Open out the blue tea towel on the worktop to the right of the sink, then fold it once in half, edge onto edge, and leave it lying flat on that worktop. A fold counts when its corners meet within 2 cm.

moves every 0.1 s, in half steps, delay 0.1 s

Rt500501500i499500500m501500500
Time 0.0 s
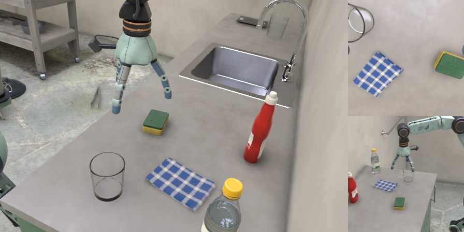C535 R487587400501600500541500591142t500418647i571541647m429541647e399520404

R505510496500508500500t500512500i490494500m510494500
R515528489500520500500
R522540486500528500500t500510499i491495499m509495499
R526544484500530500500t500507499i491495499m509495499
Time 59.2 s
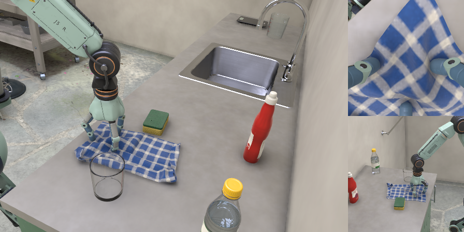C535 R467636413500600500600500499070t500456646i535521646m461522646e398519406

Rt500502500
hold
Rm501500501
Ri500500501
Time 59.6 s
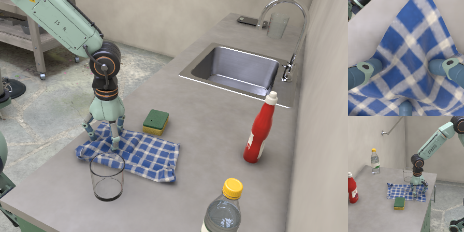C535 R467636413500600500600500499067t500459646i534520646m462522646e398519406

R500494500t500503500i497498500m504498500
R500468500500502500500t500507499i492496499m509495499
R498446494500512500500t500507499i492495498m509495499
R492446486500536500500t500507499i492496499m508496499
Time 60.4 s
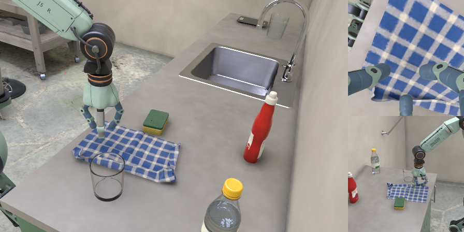C535 R464623408501600500590499457042t500470646i524513646m474515645e389515405

R484488474499566503500t500509500i496498500m509495500
R490494482500546500500i497498500m505497500
Rt500501499i498499499m501499499
Rt500504499i493496498m504497498
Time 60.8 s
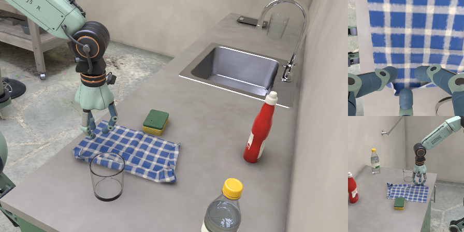C535 R461621404500600500566500425025t500480646i518510647m482511647e386513404

Rt500499500i499500500m500499500
R495512498502504506500t500502500i497498499m504498499
R487532495506512515500t500505498i494497497m507496497
R482548495509518520500
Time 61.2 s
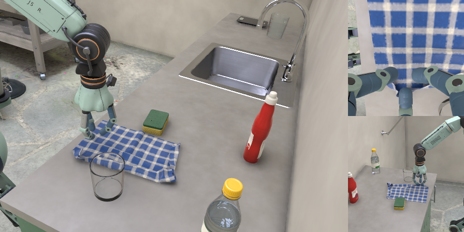C535 R460623403497600502564503423020t500481646i514508646m484509645e387514404

R482556495509518520500t500499501i503502502m498501502
R487550495506512515500m495503503
R493536499i506503503
R498522501501502502500
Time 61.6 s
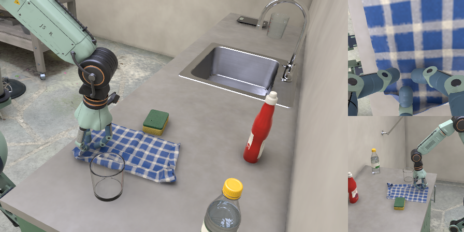C535 R456634403485599508554515417019t500482646i515509646m485508646e396518402

hold
hold
Ri503502501
Ri504502502
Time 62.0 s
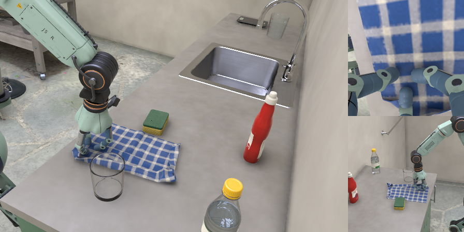C535 R456635403485598509553516417020t500481646i514508645m484509646e398519402

R494504501502500499500t500490500i514508502m492505500
R487502499503500497500i516509502
R484502498i516510502m493504500
R491502499501500497500i514509502
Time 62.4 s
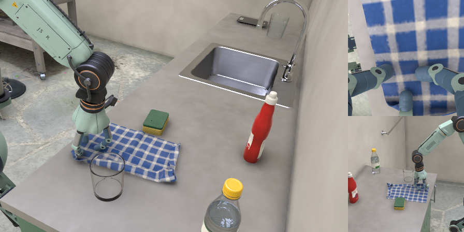C535 R454635403487599510553516417035t500473647i521512645m478513646e396518402

Ri512507502
Ri510506503
hold
hold
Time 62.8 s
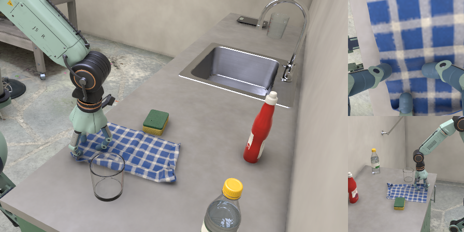C535 R454635402488599510553515417042t500472646i527515645m476514646e395517401

R491504499500500500500t500491500i516510502m492505500
R485504500502502499500i517511502
R487504499i516511502m493504500
R496506500
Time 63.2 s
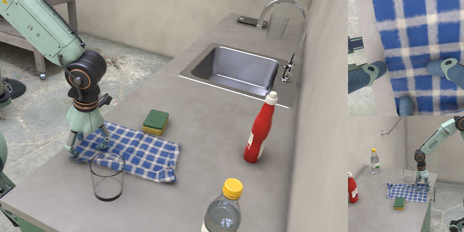C535 R452635402489599511553515416058t500464647i534519645m469518646e393517401

Rt500499500i510507502
Ri508507503
hold
Rt500493500i513510502m494504500
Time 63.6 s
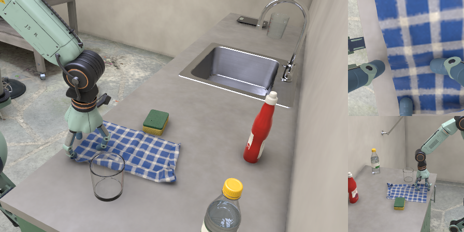C535 R451635402490599511553515416062t500462647i536520646m467519647e392516401

R492506501t500490500i516512501m492505500
R485506500501500502500t500492500i517512501
R489508500i516511500m496502500
Ri512509500
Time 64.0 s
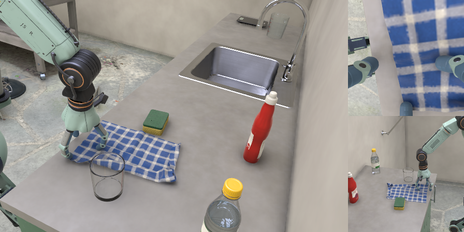C535 R449634402490599512553515416079t500454647i544525647m460523647e390515402

R500508500
Ri507506501
Ri505505501
Rt500496500i506506501m496502500
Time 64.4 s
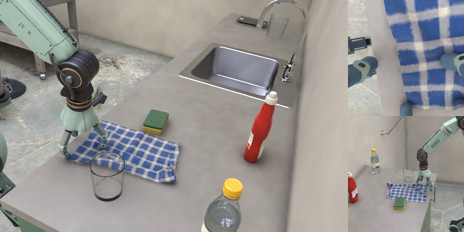C535 R449634402491599512553515416083t500453647i548527646m460523647e390515402

R496508500t500490500i511509500m491505500
R487508499t500491500i512509500
R487508499m495503500
hold
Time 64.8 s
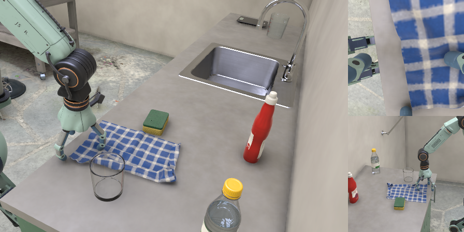C535 R447634402491599512553515416099t500444647i553530646m452528647e388515402

R501508502500500504500i504505500
Ri502504500
Ri501503500
Rt500496500i504504500m496502500
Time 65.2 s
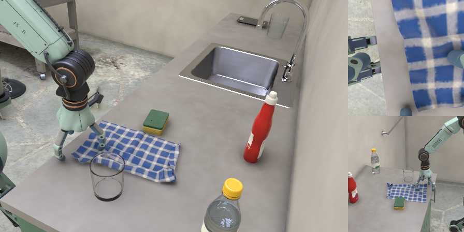C535 R447634402491599512553515416101t500444647i555532646m452528647e387514402

R496506500t500491500i508507499m491505500
R487506499
R487506499i507506500m495503500
Rt500498500
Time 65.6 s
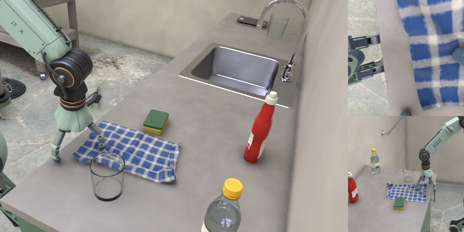C535 R445634402491599512553515416118t500435647i562536645m444532647e387514402

Ri500502501
Ri498501501
Rt500503500i499501501m501499500
R500488500t500511500i488494501m510494500
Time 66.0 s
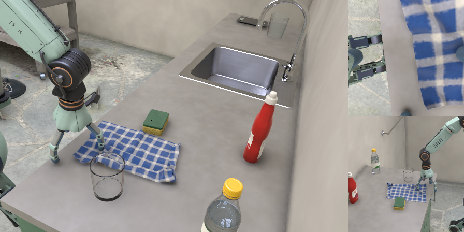C535 R445634402491599512553515416121t500434647i564537646m443533647e386514402

R500462500t500510500i488493501
R518442501497498499500i490493500m510495500
R543434503496494495500t500503500i491494500m510494500
R570446505494490492500t500502500i490494500m510494500
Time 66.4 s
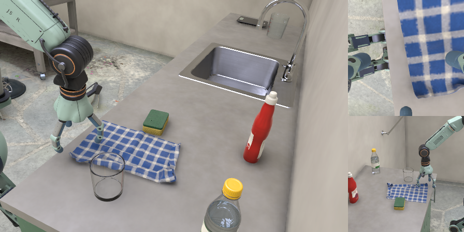C535 R447625402492599510554513417097t500444647i552530647m454527647e382512402

R587466504491490489500t500504500i490494500m510494500
R594476505489488490500t500507500i490494500m510494500
R594478505489488490500t500508500i490494500m511494500
R597484497490488487500t500511500i490494500m511494500
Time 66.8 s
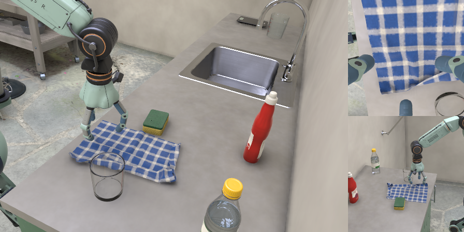C535 R466617403498600503562504421075t500450647i540523647m466520647e388514403

R595496487494488485500t500512500i490494500m511494500
R592508476496490486500t500512500i489494500m511494500
R590516466496490486500t500512500i489494500m507496500
R588522462496490486500t500512500i489494500m505497500
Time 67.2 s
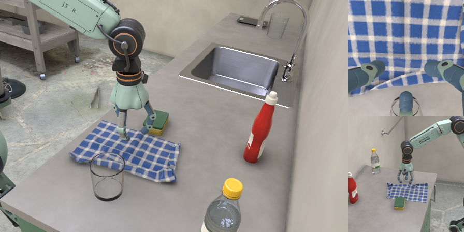C535 R487617399507600498568494427046t500464647i528516647m478513647e401520403

R586524461498490486500t500512500i490494500m504498500
R576522465499492487500t500511500i495497500
R562516471498494490500t500506500i496498500
R538510482t500502499i496498498m503498498
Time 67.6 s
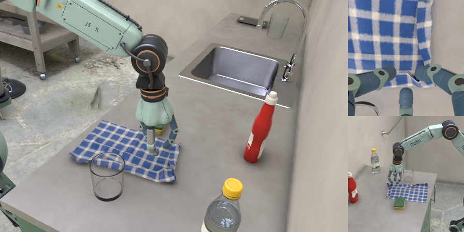C535 R505621391515599498572487431025t500479647i518511647m483510647e413529401

Rt500501500i499499500m500499500
hold
Rm499500500
R500500500
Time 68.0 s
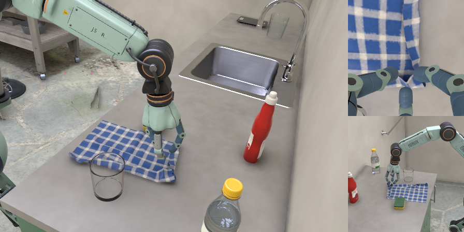C535 R508622389517599497572486432023t500481647i517510647m483509647e416532400

R501514502
R502536504
R502548504
R500552504
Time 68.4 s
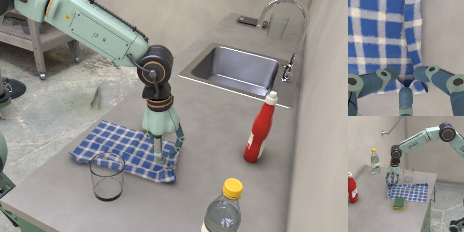C535 R508627390517599497572486432023t500481647i517510647m483509646e417533400

R499542503
R500530500
R500518500
hold
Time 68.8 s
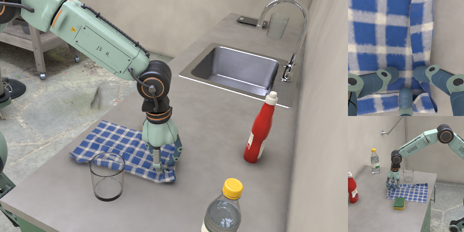C535 R508635390517599497572486432022t500482646i517510647m483509646e419536400

hold
Rt500498501
Rt500495501i502501499m498502500
R507506495502500499500t500486501i507504499m492505500
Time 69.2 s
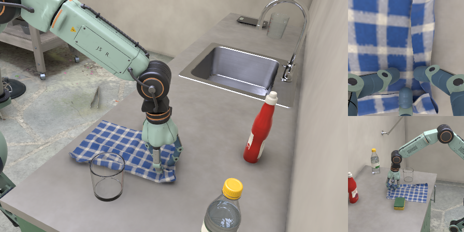C535 R508635390517599497572486432021t500483646i517510647m483509646e420536400

R512504488504500500500t500485501i507504500
R510504489t500485501
Rt500488502
hold
